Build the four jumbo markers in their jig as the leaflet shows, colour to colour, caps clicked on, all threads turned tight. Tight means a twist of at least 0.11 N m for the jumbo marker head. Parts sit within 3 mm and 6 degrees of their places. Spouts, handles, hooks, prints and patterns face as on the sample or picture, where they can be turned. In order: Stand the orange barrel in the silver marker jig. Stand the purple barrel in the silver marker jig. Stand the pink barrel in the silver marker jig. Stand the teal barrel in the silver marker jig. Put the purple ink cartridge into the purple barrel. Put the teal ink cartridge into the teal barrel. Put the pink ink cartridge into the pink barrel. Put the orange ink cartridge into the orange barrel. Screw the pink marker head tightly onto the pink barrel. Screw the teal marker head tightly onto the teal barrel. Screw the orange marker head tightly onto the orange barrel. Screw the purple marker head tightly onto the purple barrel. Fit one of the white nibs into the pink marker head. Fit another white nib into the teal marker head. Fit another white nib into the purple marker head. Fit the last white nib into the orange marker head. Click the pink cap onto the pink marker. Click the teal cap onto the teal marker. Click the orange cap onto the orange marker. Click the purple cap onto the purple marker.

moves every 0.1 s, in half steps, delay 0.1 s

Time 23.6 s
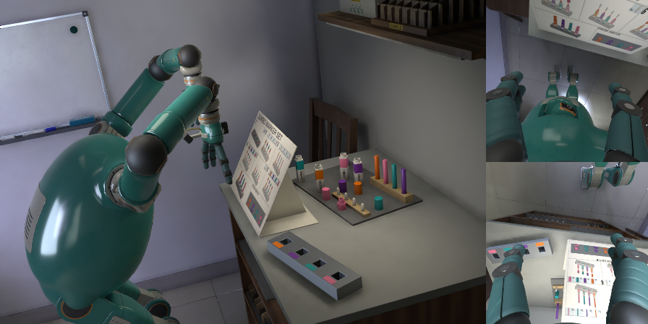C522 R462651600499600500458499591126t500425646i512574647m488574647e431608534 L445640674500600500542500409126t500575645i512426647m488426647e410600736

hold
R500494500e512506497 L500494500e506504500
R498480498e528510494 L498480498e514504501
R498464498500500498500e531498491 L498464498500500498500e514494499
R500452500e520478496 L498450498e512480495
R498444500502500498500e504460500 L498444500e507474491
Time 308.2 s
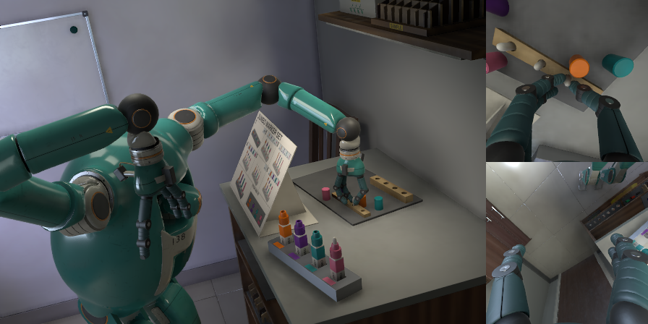C522 R446628478500600501537499593126t500425646i512574647m488574647e375582456 L558702635499600501578501438010t500511646i512490647m488479647e504618677

hold
hold
L500484498
L497468493
L488456473500496500500
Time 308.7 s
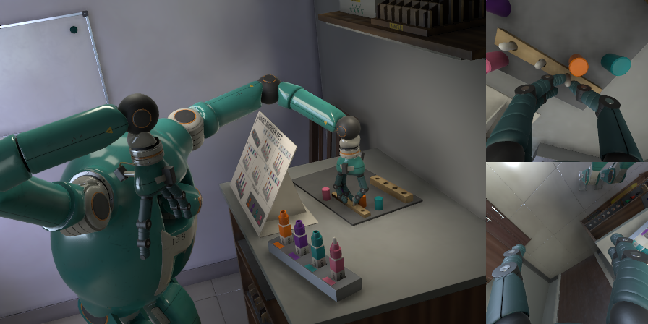C522 R446628478500600501537499593126t500425646i512574647m488574647e375582456 L558700634500600501578501438010t500511646i512491646m488479647e504618677

L475452447500494500500e505476489
L467450425500494500500
L463456416500492500500
L461460409500492500500
L459464409500492502500
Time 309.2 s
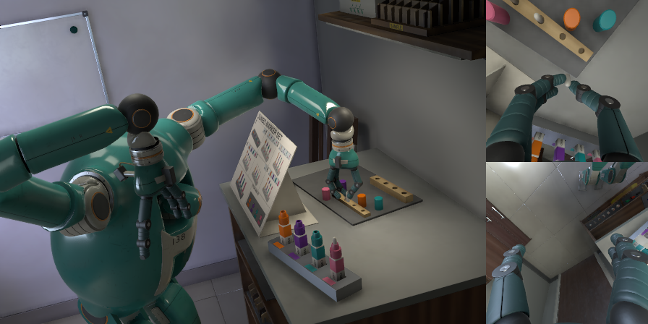C522 R446628478500600501537499593126t500425646i512574647m488574647e376582456 L550688617500600501582501443010t500511646i512491646m488479647e505613674

L459464409500492502500
L461466409500492500500
L461466407500492500500e525484444
L459466407500492502500e524482440
L460466411500492502500e520482439
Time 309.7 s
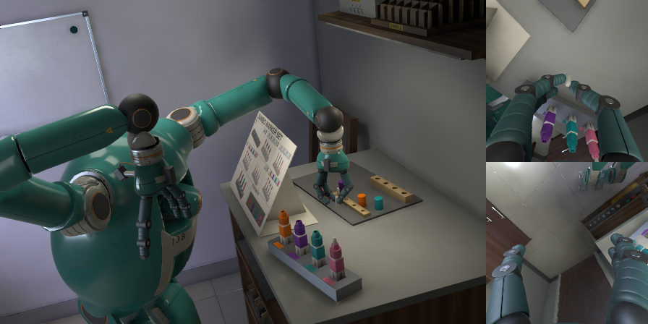C522 R446628478500600501537499593126t500425646i512574647m488574647e376582456 L540678593500600501586501449010t500511646i512491646m488479647e512610661

L460466411498492500500
L461464407498492500500
L459470409500492500500
L459470409500492500500
L460474411500494500500
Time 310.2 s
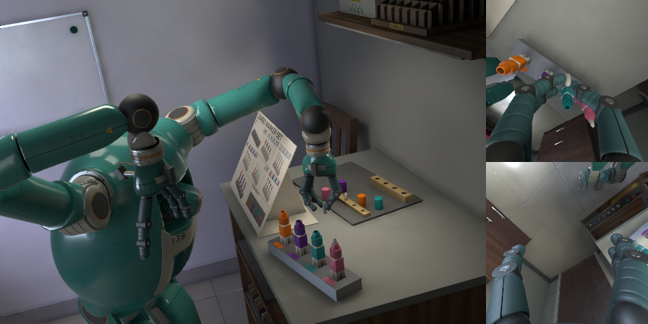C522 R446628478500600501537499593126t500425646i512574647m488574647e375581456 L529669568500600500590500456010t500511646i512491646m488479647e517606643

L466484425500494500500
L474496441
L485506464498496500500
L492512482
L497512493
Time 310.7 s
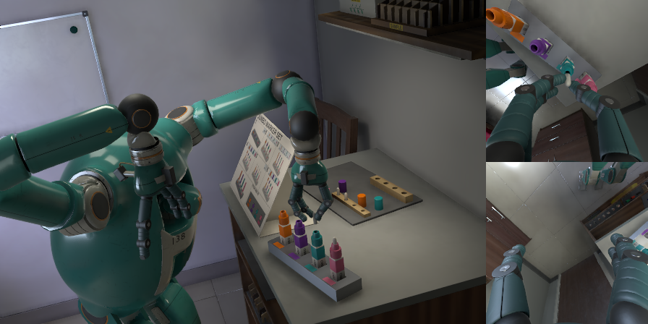C522 R446628478500600501537499593126t500425646i512574647m488574647e375582456 L522667552500600500592500460010t500511646i512491646m488479647e517605626

L500510498
hold
hold
L500500502
hold
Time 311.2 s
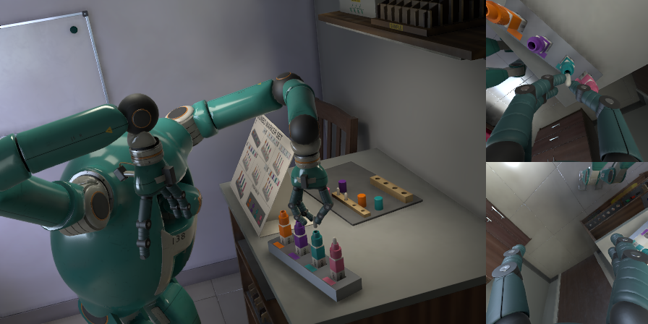C522 R446628478500600501537499593126t500425646i512574647m488574647e375582456 L522669551500600500592500460010t500511646i512491646m488479647e518606625

hold
hold
L500508500500500498500
L500514502
L498516502500500498500
L500514500
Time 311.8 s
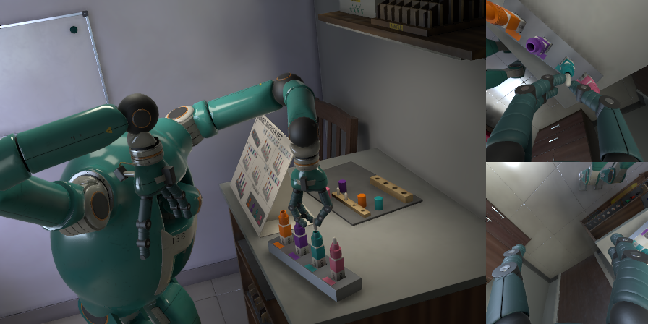C522 R446628478500600501537499593126t500425646i512574647m488574647e375582456 L522671552501600500592499460010t500511646i512491646m488479647e518606625

L500512500
L500508500
hold
hold
Lt500499500i500500501
Lt500499500i500500501
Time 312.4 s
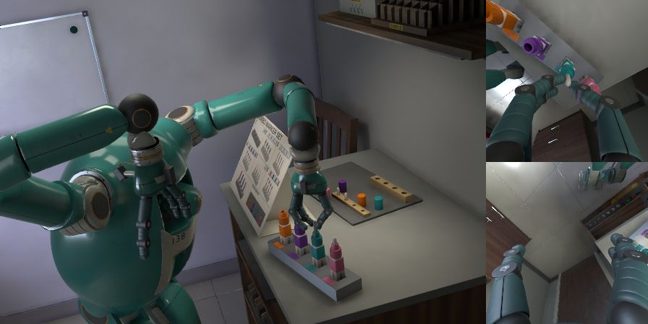C522 R446628478500600501537499593126t500425646i512574647m488574647e375582456 L522673552502600500592499460010t500511646i512491646m488479647e518607625

L500502500t500501500i500499500m500499500
Lt500502500i500499499m500497500
Lt500504500i500497499m500496500
Lt500505500i500496500m500495500
Lt500514500i500486500m500489500
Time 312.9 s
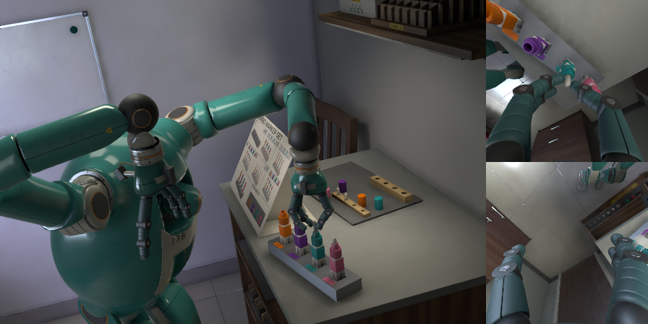C522 R446628478500600501537499593126t500425646i512574647m488574647e375582456 L522673552502600500592499460016t500514646i512488646m488476647e518608625

Lt500519500i500480500m500484500
Lm500489500
Lt500509499m500496500
Lm500503499
Lm500505500
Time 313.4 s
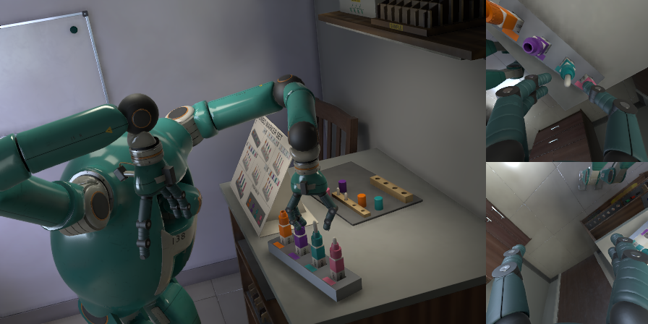C522 R446628478500600501537499593126t500425646i512574647m488574647e375582456 L522673552502600500592499460051t500533646i512468647m488462647e518608625

L500502500m500504500
L500514500
L502532500500498502500e502510498
L502556500
L502572500502498502500
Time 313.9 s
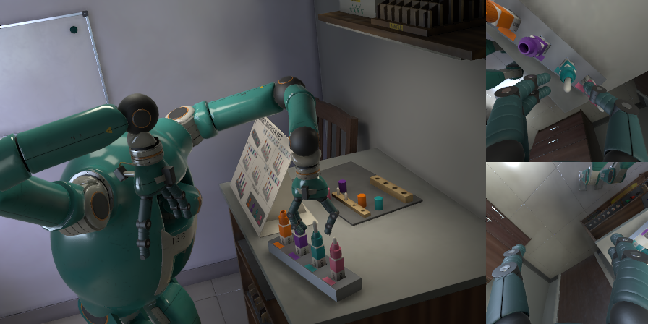C522 R446628478500600501537499593126t500425646i512574647m488574647e375582456 L522678552501600500592499461050t500534645i512467646m488467647e518609625

L502574500
L502566500500498500500
L500550500
L500534500
L500524500
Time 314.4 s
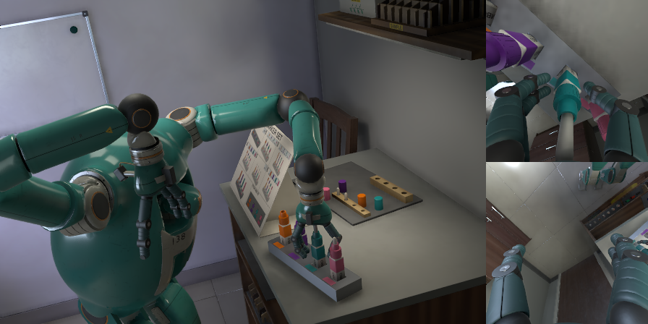C522 R446628478500600501537499593126t500425646i512574647m488574647e375582456 L522695552500600501592500462050t500534645i512467646m488467647e520618623

L500526502
L500530502
L500530502
L500526502
L497526503
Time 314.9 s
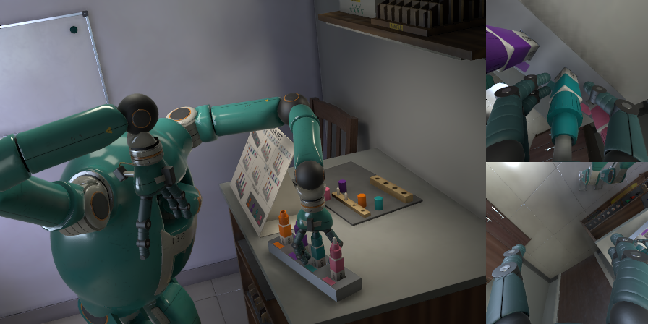C522 R446628478500600501537499593126t500425646i512574647m488574647e375582456 L522699551500600500592500462050t500534645i512467646m488467647e520621623

L497528503
hold
hold
L497512505t500496500i500503500m500504500
L497492505t500491499i500507499m500507499
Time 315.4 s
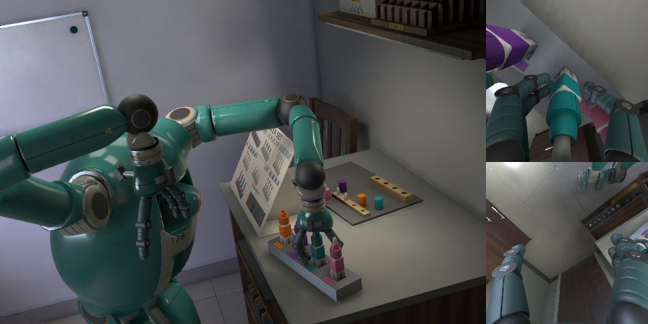C522 R446628478500600501537499593126t500425646i512574647m488574647e375582456 L522699551500600500592500462050t500534645i512467646m488467647e520621622

L497462503t500497500i500503500m500503500
L500430500t500489497i500508498m500509498
L500416500t500502500i500499500m500499500e494448507
L498424500t500503501i500498501
L498442500
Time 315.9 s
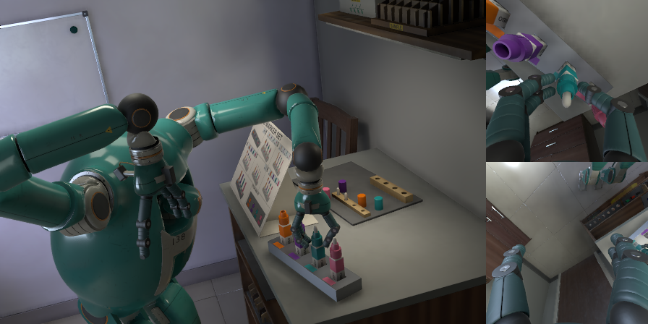C522 R446628478500600501537499593126t500425646i512574647m488574647e375582456 L522684552500600500592500462036t500526644i512473646m488474646e519614624

L500460500
L500478500
L500488498
hold
hold
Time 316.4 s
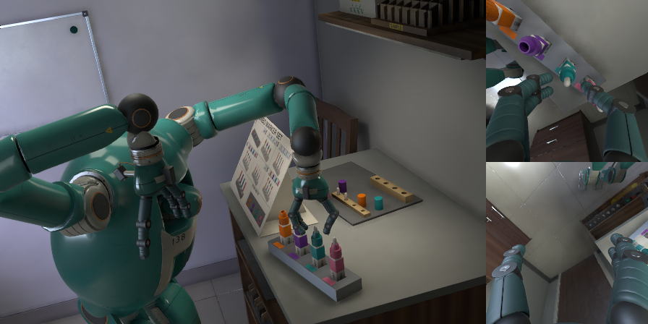C522 R446628478500600501537499593126t500425646i512574647m488574647e375582456 L522676552500600500592500462042t500530646i512471647m488471646e518609625

L500500500
hold
Lt500491500i500510500m500508500
Lt500481500i500520500
hold
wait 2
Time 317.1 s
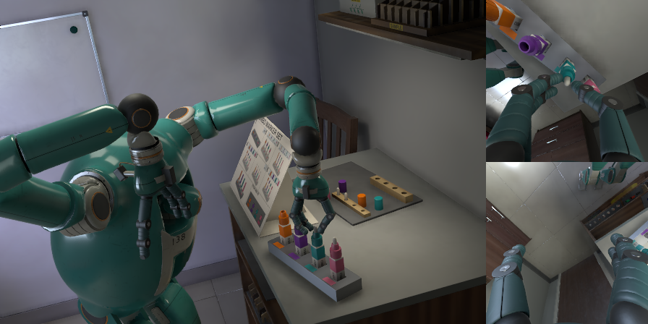C522 R446628478500600501537499593126t500425646i512574647m488574647e375582456 L522676552500600500592500462014t500513646i512488647m488478646e518608624

hold
Lt500498499i500502499
Lt500497499i500503498
Lt500496499i500504498
Lt500496499i500504498
Li500505498
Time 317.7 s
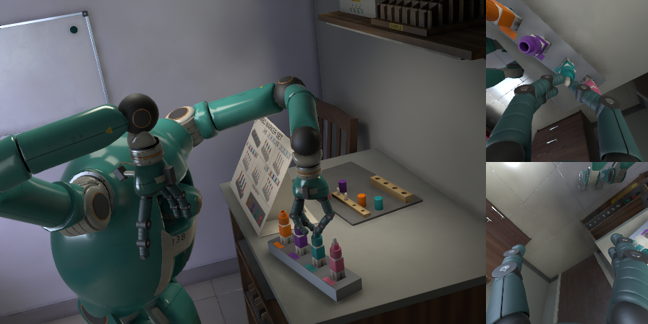C522 R446628478500600501537499593126t500425646i512574647m488574647e376582456 L522676552500600500592500462009t500510645i512490647m488479646e518608624

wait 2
L498494500
L498490500
L500490500
L500492500
hold
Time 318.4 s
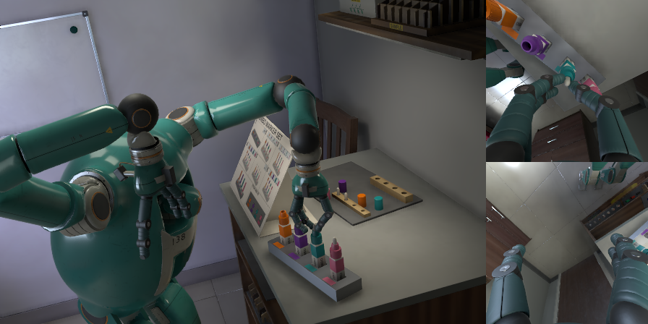C522 R446628478500600501537499593126t500425646i512574647m488574647e376582456 L522675552500600500592500462009t500510646i512490647m488479646e518608625

hold
hold
L500504500
L500510500
L500512500
L500508500
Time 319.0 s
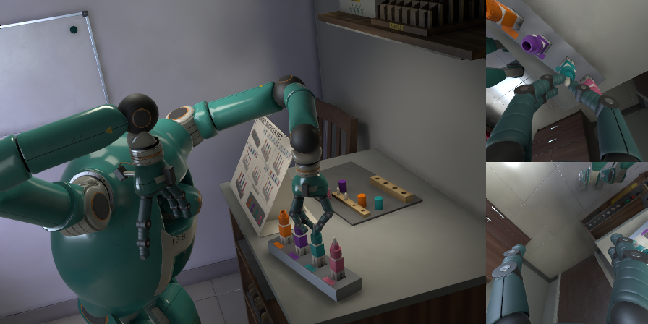C522 R446628478500600501537499593126t500425646i512574647m488574647e376582456 L522675552500600500592500462009t500510646i512490647m488479646e518608624

L500504500
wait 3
Lt500501500i500501500
Lt500501500i500501500
Lt500501500i500498500m500498500
Lt500502500i500497500m500497500
Lt500504500i500496500m500495500
Lt500511500i500490500m500492500
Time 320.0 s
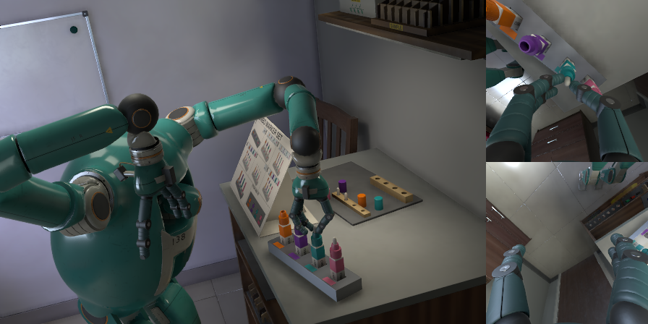C522 R446628478500600501537499593126t500425646i512574647m488574647e376582456 L522676552500600500592500462012t500512646i512488647m488477646e518609624

Lm500495500
Lm500499500
Lm500504500
Lm500506500
Lm500505500
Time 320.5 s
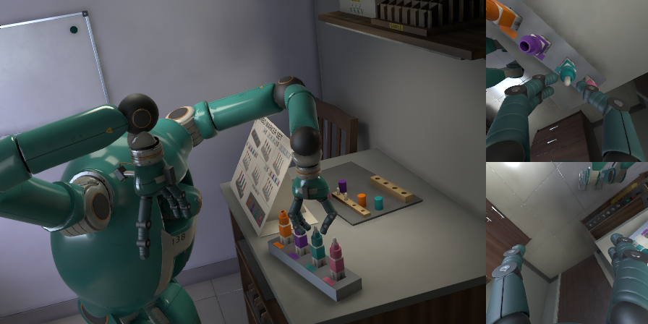C522 R446628478500600501537499593126t500425646i512574647m488574647e376582456 L522676552500600500592500462030t500523646i512479647m488473646e518609624

L500498500
L502488502
L503472503
L514470521
L534480551500498500500
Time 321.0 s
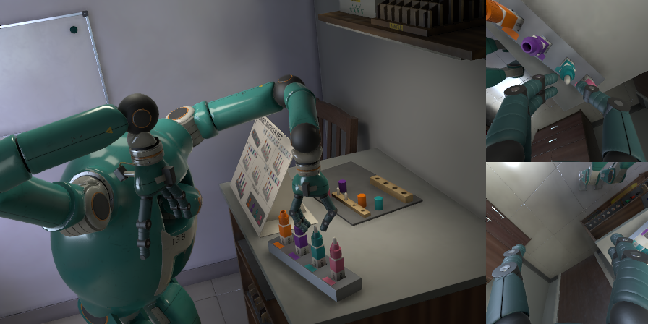C522 R446628478500600501537499593126t500425646i512574647m488574647e376582456 L522673552500600500592500462028t500523646i512478647m488478646e518607625

L549496574500496500500
L558508589500496500500
L559516593502496500500
L558520591502496500500e488506571
L555522592500496500500e485504568
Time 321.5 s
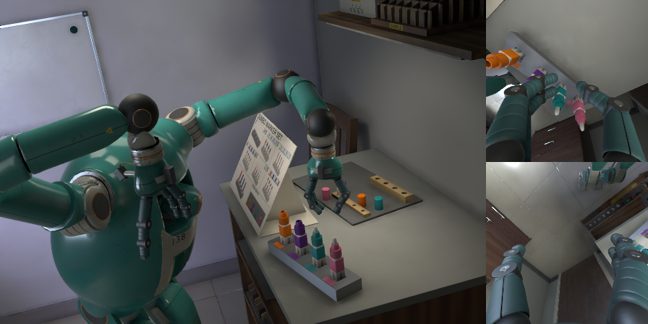C522 R446628478500600501537499593126t500425646i512574647m488574647e376582456 L534673571500600501593500465028t500523646i512478647m488478646e517608642

L551522595500496500500
L545524600500496500500
L539524601500496500500
L532522603500496500500
L528522607502496500500
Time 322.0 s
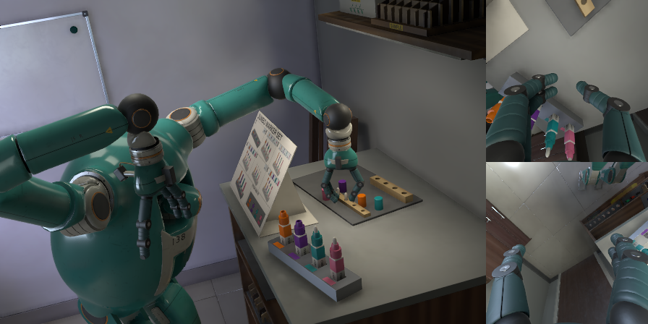C522 R446628478500600501537499593126t500425646i512574647m488574647e376582456 L547679597500600500595501468028t500523646i512478647m488478646e512610661

L521524607502496500500
L515524606500496500500
L511524607500496500500e459496556
L510526605500496498500e461494549
L507530596500496498500e467498540
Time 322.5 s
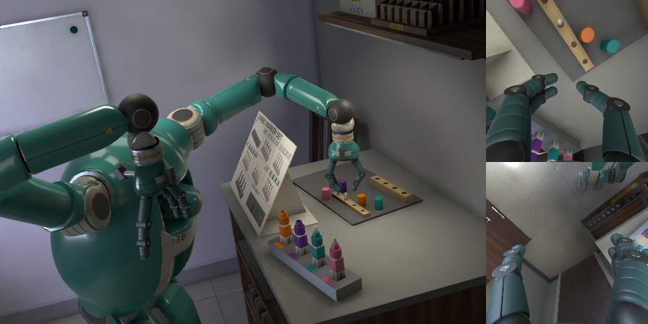C522 R446628478500600501537499593126t500425646i512574647m488574647e375582456 L552685626499600501596501471028t500523646i512478647m488478646e502611677

L507534581502496500500
L506532557
L503528531500498500500
L501520513
L500514502
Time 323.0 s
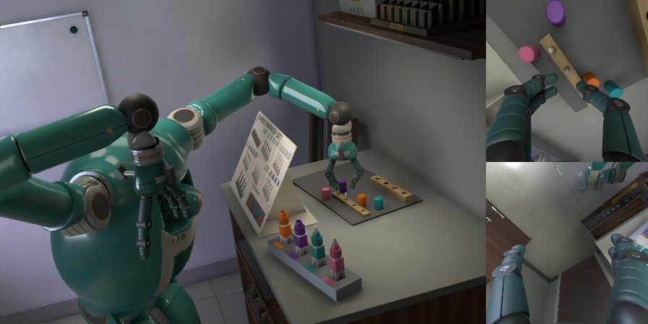C522 R446628478500600501537499593126t500425646i512574647m488574647e375582456 L554693645499600501597501474028t500523646i512478647m488478646e496612684

L500508498
hold
L500502500
hold
hold
hold
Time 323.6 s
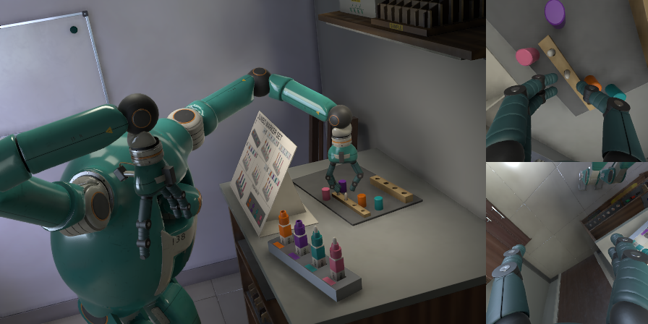C522 R446628478500600501537499593126t500425646i512574647m488574647e375582456 L554695645499600501597501474028t500523646i512478647m488478646e497612684

L500512500t500495500i500505500m500504501
L500524500
L500528502m500505500
L500526502t500492497i500506498m500506498
L500518500t500499500i500501500m500502500
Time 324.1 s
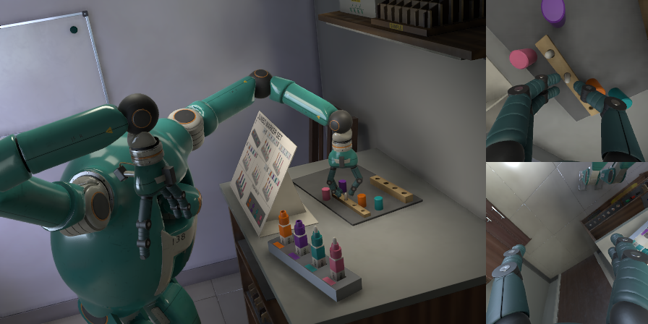C522 R446628478500600501537499593126t500425646i512574647m488574647e375582456 L554700645499600501597501474019t500518646i512483647m488482647e497614684

L500512500t500501500
Lt500503501
Li500499500
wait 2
Lt500493500i500507500m500496499
hold
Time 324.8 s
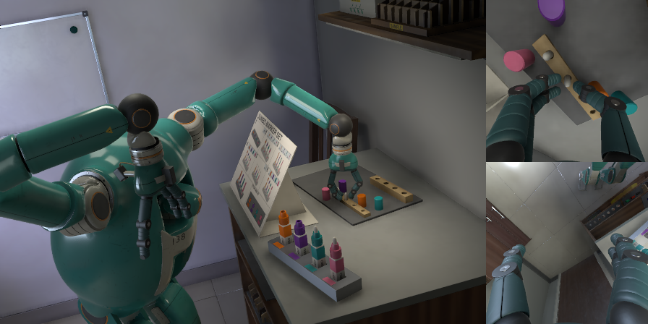C522 R446628478500600501537499593126t500425646i512574647m488574647e375582456 L554702645499600501597501474017t500518645i512483646m488483647e498615683

Lm500496500
hold
Li500502500
Lt500498500i500503499
Lt500497500i500504499
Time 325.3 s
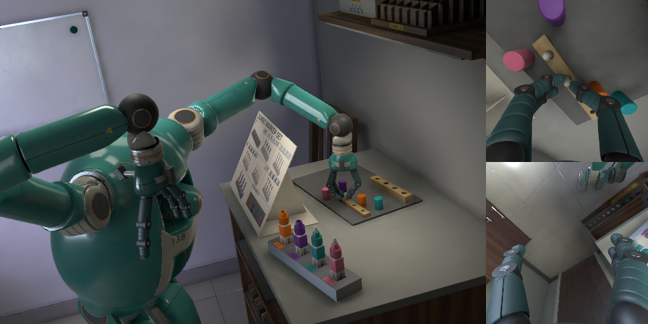C522 R446628478500600501537499593126t500425646i512574647m488574647e375582456 L554702645499600501597501474011t500512645i512489647m488479647e498615683

Li500505499
Lt500497500
Lt500497499i500506498
hold
hold
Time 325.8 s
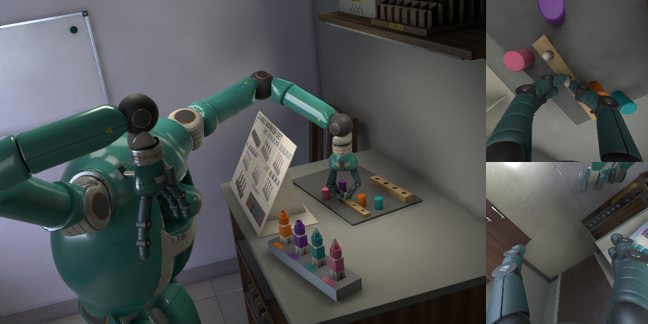C522 R446628478500600501537499593126t500425646i512574647m488574647e375582456 L554702645499600501597501474009t500511646i512490647m488479647e498615683

L500484498
L499468494
L494454470
L486452444500502500500
L483452420500504500500
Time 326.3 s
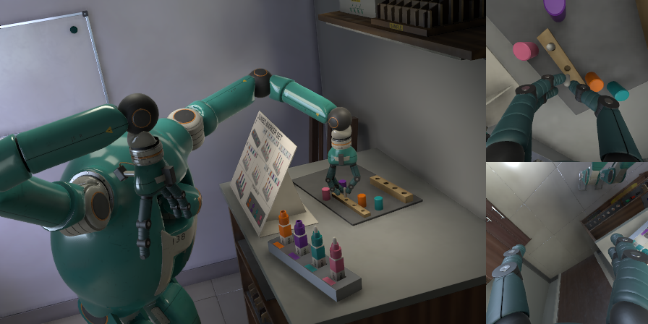C522 R446628478500600501537499593126t500425646i512574647m488574647e376582456 L553695641500600501597501474009t500511646i512490647m488479647e497613684

L481456410
L478462405500502500500e529488461
L475464402500504500500e530488457
L470464403e530492456
L467466407500502502500e529490453
